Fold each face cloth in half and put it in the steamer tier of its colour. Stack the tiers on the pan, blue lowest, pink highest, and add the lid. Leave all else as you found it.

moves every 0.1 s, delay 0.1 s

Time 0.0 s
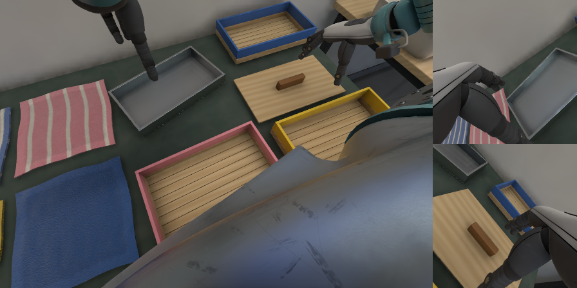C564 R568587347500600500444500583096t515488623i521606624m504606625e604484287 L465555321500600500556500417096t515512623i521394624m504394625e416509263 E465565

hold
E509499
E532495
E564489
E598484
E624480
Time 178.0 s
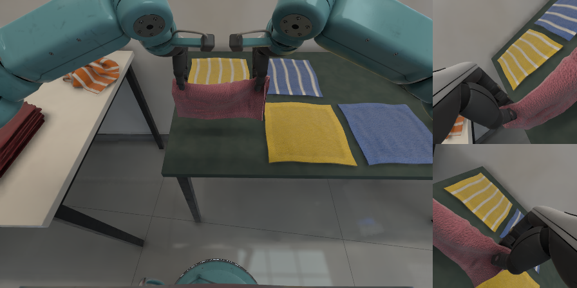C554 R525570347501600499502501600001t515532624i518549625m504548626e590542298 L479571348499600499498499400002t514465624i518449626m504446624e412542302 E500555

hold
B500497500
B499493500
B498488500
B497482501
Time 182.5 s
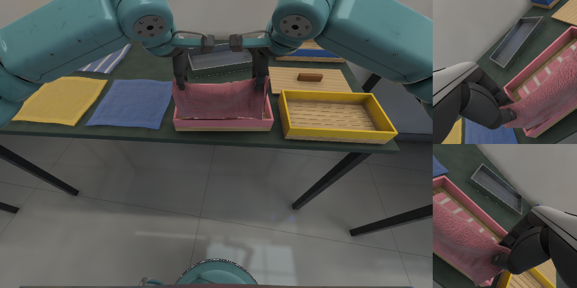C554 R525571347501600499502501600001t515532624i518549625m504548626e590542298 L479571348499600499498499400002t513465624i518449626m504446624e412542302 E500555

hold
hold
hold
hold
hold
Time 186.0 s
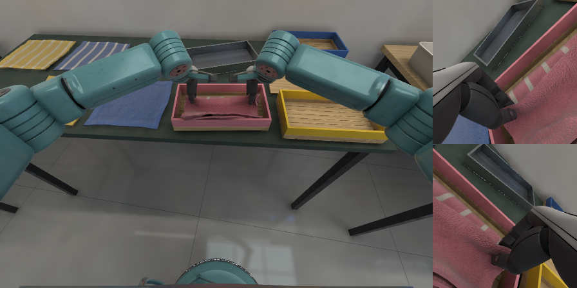C554 R527600368500600498503502600001t515532624i518549625m504548626e584555298 L481600369500600498497498400002t513465624i518449626m504446624e421555303 E500555

R500507512498500501500 L500507512498500500500
R500506511498500500500 L500506511498500500500
R500506511498500500500 L500506511498500500500
R500506511498500500500 L500506511498500500500
R500505511498500500500 L500506511498500500500
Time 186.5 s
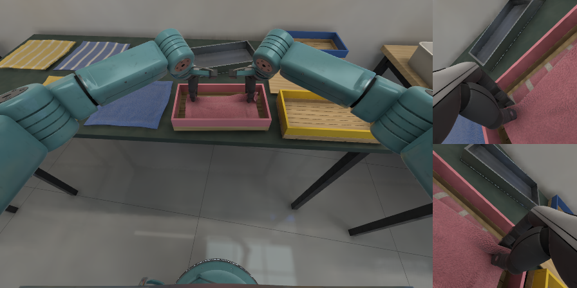C554 R527603374500600494503506600001t515532624i518549625m504548626e578555300 L482603375500600494497494400002t513465624i518449626m504446624e427555304 E500555

R500504511498500500500 L501505511498500500500
R500504510 L500503510
R500503506499500500500 L500502506499500500500
hold
hold
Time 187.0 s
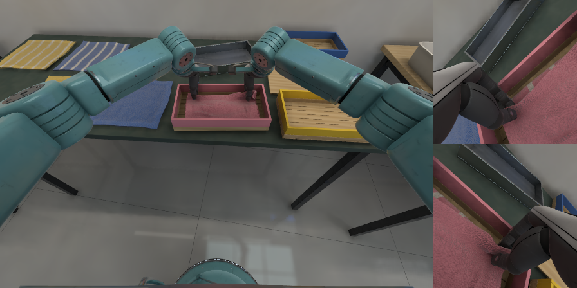C554 R528605378500600491503509600001t515532624i518549625m504548625e574555301 L482605379500600491497491400002t513465624i518449626m504446624e432555305 E500555

hold
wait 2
Rt501515495i502494497m500500498 Lt503488496i502509497m500499500
Rt501503498i503510501m500512500 Lt502500499i503495500m500492501
R500500501t500495500i502517501m500517500 Lt502508501i502486501m500491501
Rt499493500i500516501m500516500 Lt501509500i501483500m500490500
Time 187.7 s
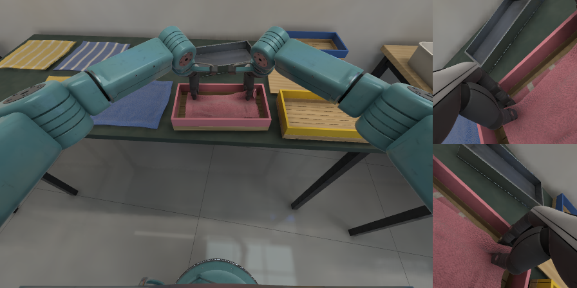C554 R528605378500600491503509600008t516533623i521556626m504557625e574555301 L482605379500600492497492400007t515466624i520446627m504442624e431555305 E500555

Rt499492501i500513500m500513500 Lt501509500i501484499m500488501
Ri500505499m500509500 Lt500504500i501492498m500489501
Rt500499500m500507500 Li500498499m500490501
Rm500505500 Lm500493501
L500500501
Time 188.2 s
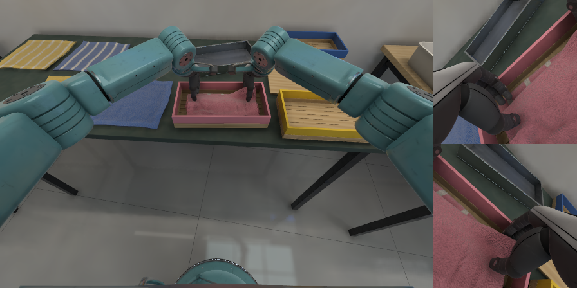C554 R528605378500600491503509600027t515526624i521568625m504570625e574555301 L482605379500600491497491400028t515474624i521432625m504429625e431555305 E500555

Rt500501500i500501500m500503500 Lm500498501
Rt501506499i500498500m500499500 Lm500499501
Rt501511498i500495499m500496500 Lm500501500
Rt501515496i500491498m500494499 Lm500502500
Rt501511497 Lm500503500
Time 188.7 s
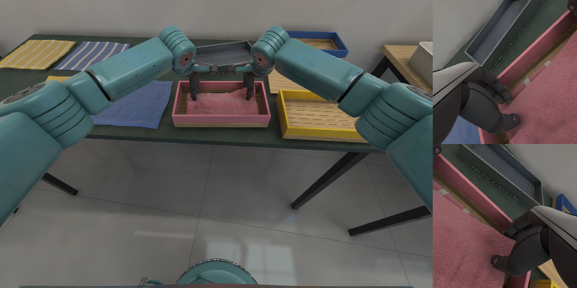C554 R528605378500600491503509600015t516536622i521563624m504568624e574555301 L481605379500600491497491400028t515474624i521433625m504429626e432555305 E500555

Rt499491502i500504501m500499501 Lm500504500
Rt499486503i500507502
Rt499486503i500507502
Rt500494501
R500497501501500500500 L500497501501500500500
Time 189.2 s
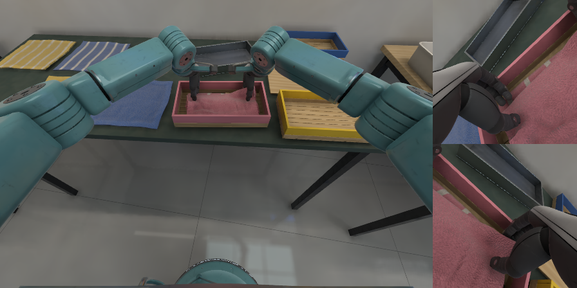C554 R528605378500600491503509600026t515526624i521568625m504567625e574555301 L482605379500600491497491400026t515474624i521433625m504433626e432555305 E500555

R500493502503500500500 L500493503503500500500
R500489502504500500500 L500489503504500500500
R500487501504500500500e507493501 L500487501504500500500e493493501
R500485500504500500500 L499485500504500500500
R500483500504500500500 L499484500504500500500
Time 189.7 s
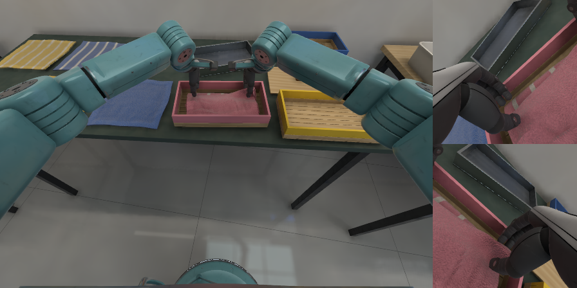C554 R528599379500600498503502600027t515526624i521568625m504567625e577552301 L481599380500600498497498400026t515474624i521433625m504433626e429552305 E500555

R500480496 L500480497
R502476492 L498476493
R503472487 L497472486
R503470482 L496470481
R503471479 L496471479
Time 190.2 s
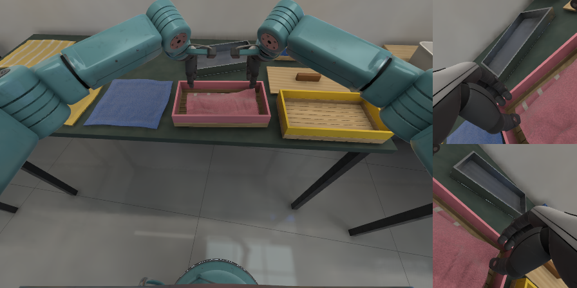C554 R528586374500600500503500600027t515526624i521568625m504567625e582548300 L480586375500600500497500400026t515474624i521433625m504433626e423548305 E500555

R504474477i500499500 L496475478
R503478478e514489496 L498479478e486489497
R502482478e512490496 L498482478
R501486478e511493496 L499485478
R499488477 L500487477
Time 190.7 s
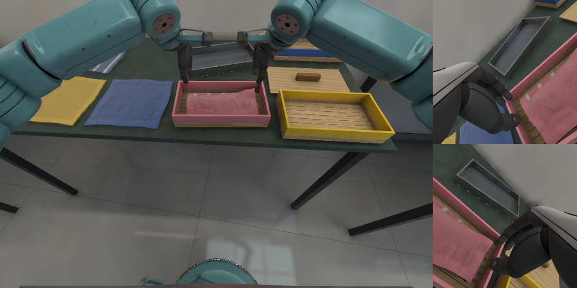C554 R529575362500600500503500600026t515526624i521567625m504567625e589543298 L479575364500600500497500400026t515474624i521433625m504433626e416543303 E500555

R499490476 L500490476
R499492476 L501492476
R499495484 L500496484
hold
L500500500
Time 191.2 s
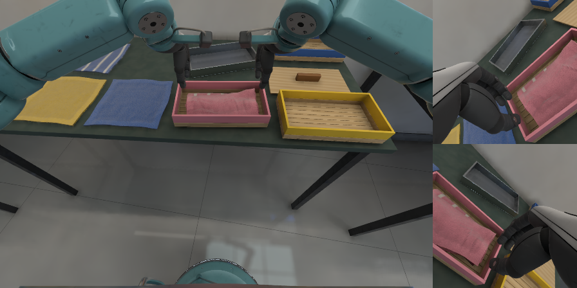C554 R529572353500600500503500600026t515526624i521567625m504567625e592542297 L479572354500600500497500400026t515474624i521433625m504433626e412542302 E500555

hold
hold
hold
B500502500
B501506500
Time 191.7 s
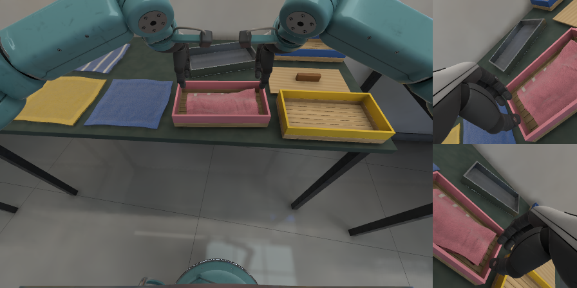C554 R529572353500600500503500600026t515526624i521567625m504567625e592542297 L479572354500600500497500400026t515474624i521433625m504433626e412542302 E500555

R500500500 B503512499
B505519499
B506526499
B507533498
B509539497
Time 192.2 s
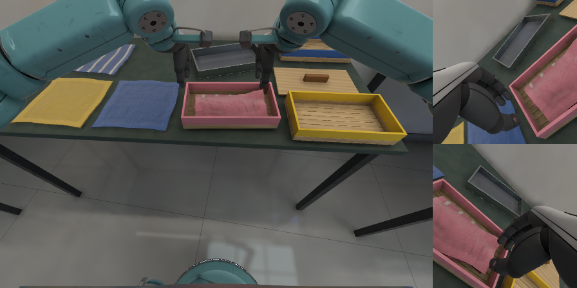C554 R529572353500600500503500600026t515526624i521567625m504567625e592542297 L479572354500600500497500400026t515474624i521433625m504433626e412542302 E500555

B511544497
B512549498
B512554497
B513559497
B514562496
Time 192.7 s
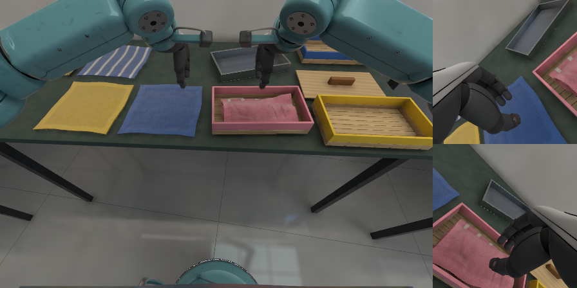C554 R529572353500600500503500600026t515526624i521567625m504567625e592542297 L479572354500600500497500400026t515474624i521433625m504433626e412542303 E500555

B515564496
B516567496
B516569496
B516570496
B516569496
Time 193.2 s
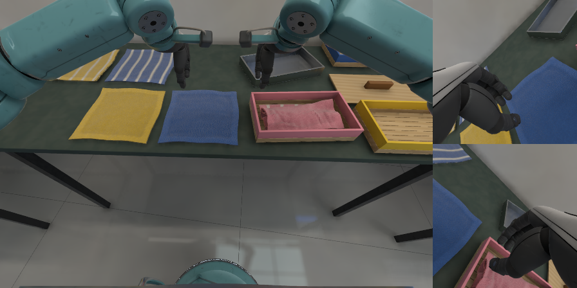C554 R529572353500600500503500600026t515526624i521567625m504567625e592542297 L479572354500600500497500400026t515474624i521433625m504433626e413542302 E500555

B516569496
B516568496
B515567496
B515564497
B514561497
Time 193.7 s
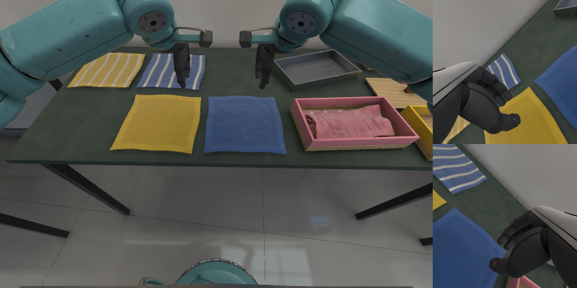C554 R529572353500600500503500600026t515526624i521567625m504567625e592542297 L479572354500600500497500400026t515474624i521433625m504433626e413542302 E500555

B513557497
B512553497
B511548497
B510542497
B509536498
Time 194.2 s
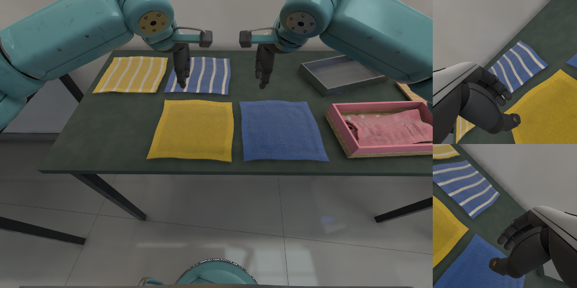C554 R529572353500600500503500600026t515526624i521567625m504567625e595542296 L479572354500600500497500400026t515474624i521433625m504433626e415542302 E500555

B507531498
B506525499
B504518499
B502511499
hold
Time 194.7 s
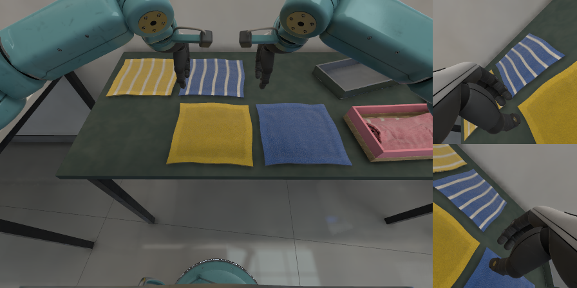C554 R529572353500600500503500600026t515526624i521567625m504567625e592542297 L479572354500600500497500400026t515474624i521433625m504433626e413542302 E500555

hold
hold
hold
hold
R496508496t500498500i500503500m500503500 L498509496t500503500i500497500m500497499
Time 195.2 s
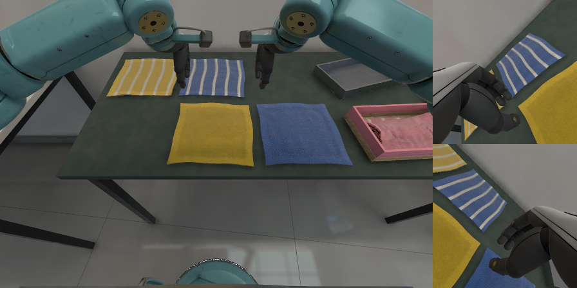C554 R529572353500600500503500600026t515526624i521567625m504567625e592542297 L479572354500600500497500400026t515474624i521433625m504433626e413542302 E500555

R491518491500501500500t500492500i500509500m500508500 L496518493500501500500t500509500i500491500m500491499
R488526488t500488500i500513500m500513500 L493527491t500512500i500488500m500487500
R487529488500501500500 L493530491500501500500t500510500
R489534489500501500500 L494534491500502500500
R490536490500502500500 L495536492
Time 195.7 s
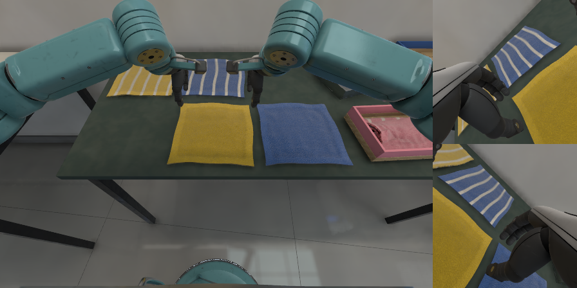C554 R524583348500600500504500600049t515515624i521579626m504580626e591548297 L476583350500600500496500400049t515485624i521421625m504420625e408548300 E500555

R493538493e497517498 L496538495500501500500
R496537496500501500500 L498538497500501500500e495516493
R499536499 L499537499500501500500e497514494
R500534499 L500534500
R500531500 L500529500
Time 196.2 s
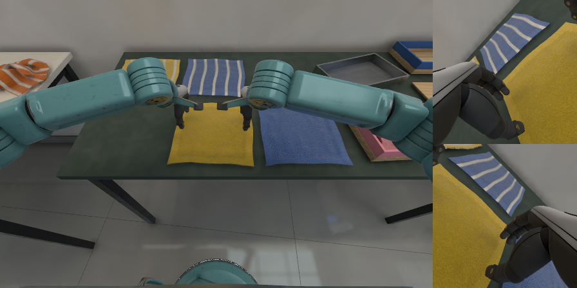C554 R521604346500600500506500600052t515514624i521580625m504581626e589559295 L475605349500600500494500400051t515486624i521420625m504419625e405559296 E500555

R500525500 L500523500
R500514500 L500514500
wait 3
R500500500
L500500500
R500501500 L500501500
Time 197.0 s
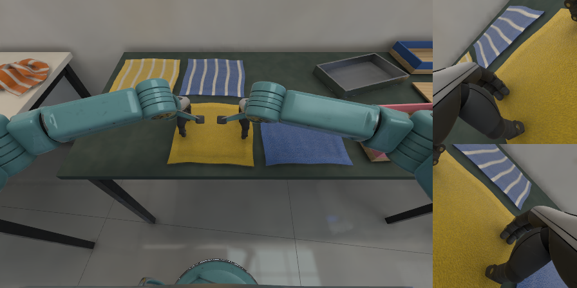C554 R521611346500600500506500600052t515514624i521580625m504581626e589562294 L475611349500600500494500400051t515486624i521420625m504419625e405563295 E500555

R500502500 L500503500
R500503500 L500504500
R500504500 L500503500
R500504500 L500503500
R500503500 L500503500
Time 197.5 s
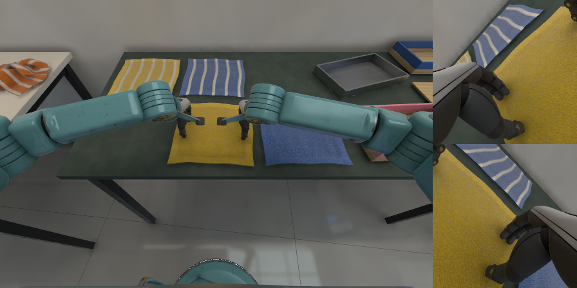C554 R521613346500600500506500600052t515514624i521580625m504581625e588563294 L475613349500600500494500400051t515486624i521420625m504419625e406563294 E500555

R500503500 L500504500
R500504500 L500504500
L500504500
Li500499501
hold
R500504500
Rm500499500
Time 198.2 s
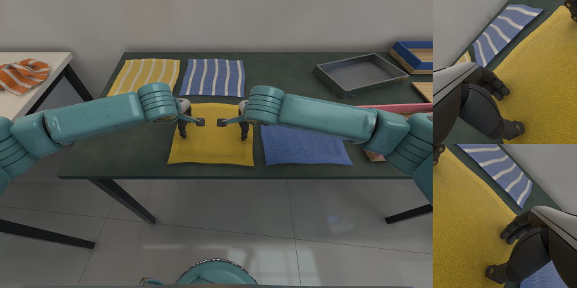C554 R521613346500600500506500600052t515513624i521580625m504580625e588564294 L475613349500600501494501400052t515487624i521421626m504420625e406564294 E500555

Ri500501500 Li501498500
hold
hold
Rt500505500i500495500m500495500 Lt500495500i500505500m500505500
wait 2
Rt500501500i500495500m500495500 L500504499t500495500i500506500m500505500
Ri500495500m500495500 Lm500505500
Ri500495500m500495500 Lt500495500i500507500m500505500
Ri500494500m500494500 Lt500495500i500502499m500505500
Ri500494500 Lt500495500m500506500
